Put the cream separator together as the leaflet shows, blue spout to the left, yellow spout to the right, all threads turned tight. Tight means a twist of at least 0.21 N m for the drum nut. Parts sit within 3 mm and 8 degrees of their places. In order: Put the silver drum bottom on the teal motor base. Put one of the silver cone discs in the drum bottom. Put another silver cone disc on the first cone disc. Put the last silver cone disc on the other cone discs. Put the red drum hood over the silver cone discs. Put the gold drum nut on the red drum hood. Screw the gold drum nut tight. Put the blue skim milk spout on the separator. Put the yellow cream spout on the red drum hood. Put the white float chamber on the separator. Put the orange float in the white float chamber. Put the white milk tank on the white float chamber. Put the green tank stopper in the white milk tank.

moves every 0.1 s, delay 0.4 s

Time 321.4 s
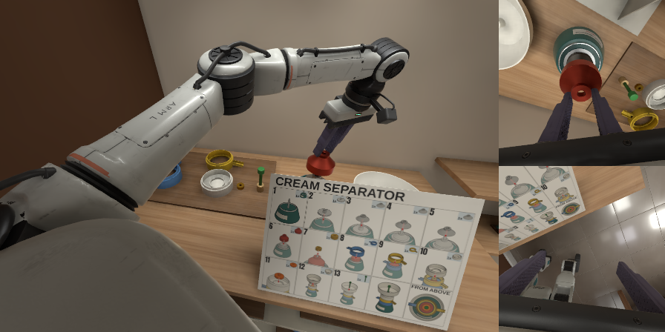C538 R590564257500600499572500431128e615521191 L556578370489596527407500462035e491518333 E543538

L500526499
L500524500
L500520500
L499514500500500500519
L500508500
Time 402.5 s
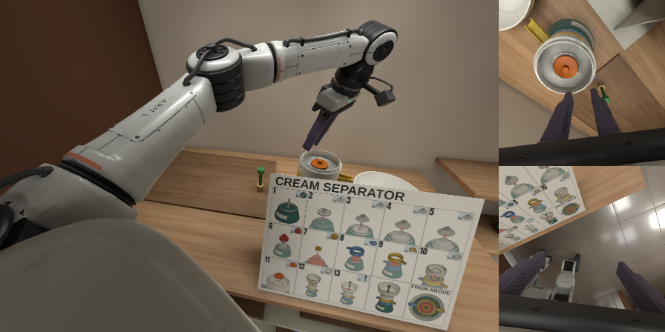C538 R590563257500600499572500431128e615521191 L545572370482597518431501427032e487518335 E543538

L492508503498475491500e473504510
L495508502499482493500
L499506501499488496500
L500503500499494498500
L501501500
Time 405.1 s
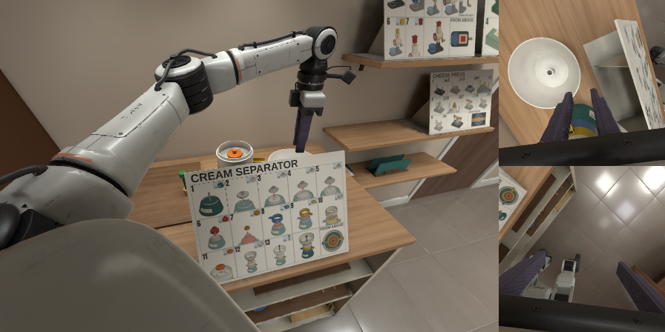C538 R590563257500600499572500431128e615521191 L538575373500600500497500400032e471522342 E543538

hold
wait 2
Le499490498
Le499483496
Le500482495
Le500484495
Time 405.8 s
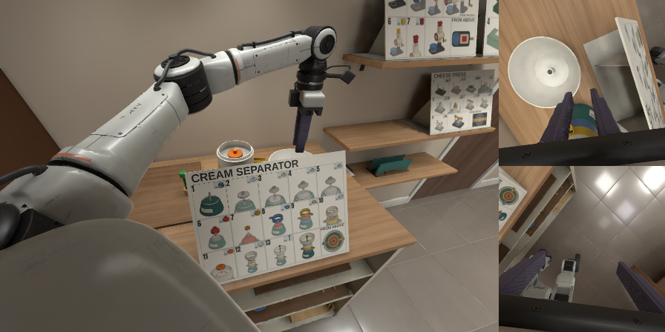C538 R590563257500600499572500431128e615520191 L538575373500600500497500400032e471522342 E543538

Le501484495
Le502484494
Le502485493
hold
hold
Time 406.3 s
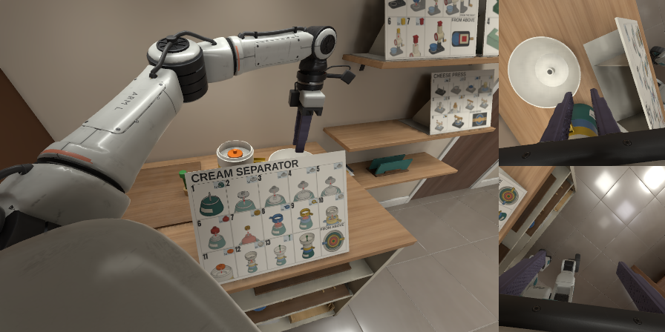C538 R590563257500600499572500431128e615520191 L538575373500600500497500400032e470515340 E543538

hold
L501503504500497499514
L503506508500494498500
L505510514500490496500
L507513519501487495500e504507502
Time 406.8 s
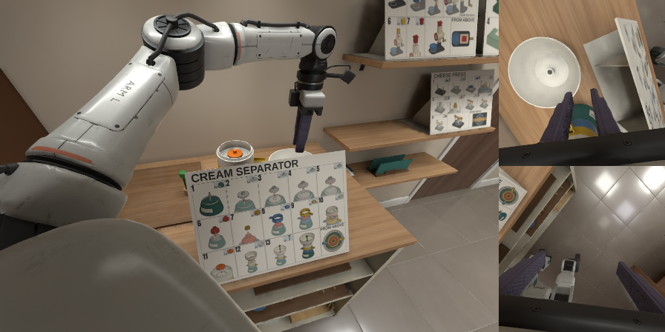C538 R590563257500600499572500431128e615520191 L538575373501600500497500400032e471509338 E543538

L507515521501484495500e504507501
L508515520501483494500
L507516519502484494500
L506515518502484494500
L505515517502483494500
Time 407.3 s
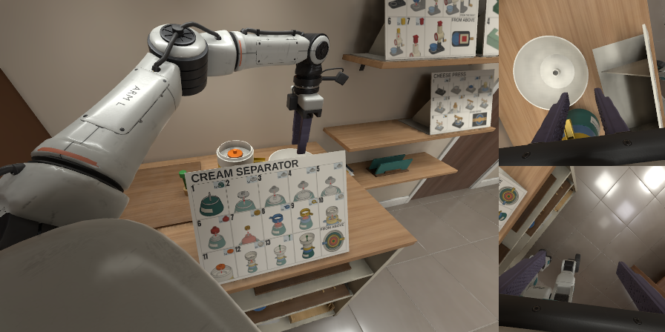C538 R590563257500600499572500431128e615520191 L540579379506600500512500401046e472512339 E543538

L505515517503483495500
L506520519504484495500
L507525521504484495500
L505527519504484495500
L504526513503486496500
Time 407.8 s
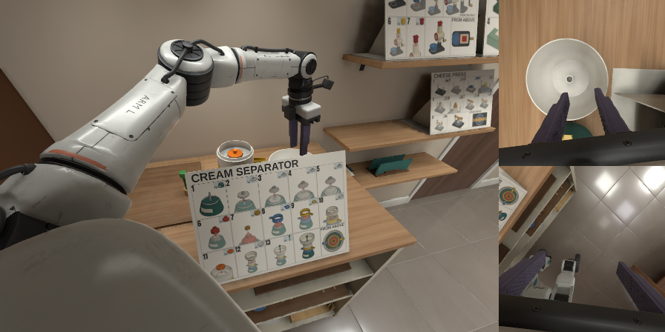C538 R590563257500600499572500431128e615520191 L544588389516599506543499409046e473517340 E543538

L502520507503490497500
L501513503502494498500
L500505501501497499500
hold
hold
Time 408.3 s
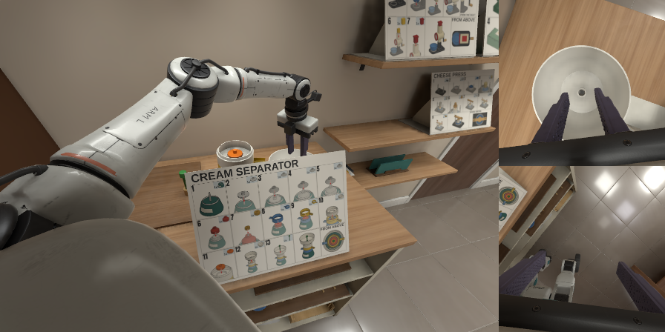C538 R590563257500600499572500431128e615520191 L547601398520596518568499426046e474524342 E543538

hold
L499506501501500500500
L499514502501499500500e498510502
L499521501e499516503
L499525501
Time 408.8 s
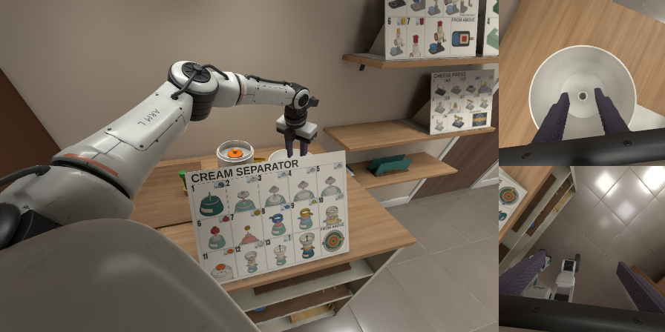C538 R590563257500600499572500431128e615520191 L547604399521596521572500430046e473525342 E543538

L500527500
L501527499
L500525500
L500521501
L500516500
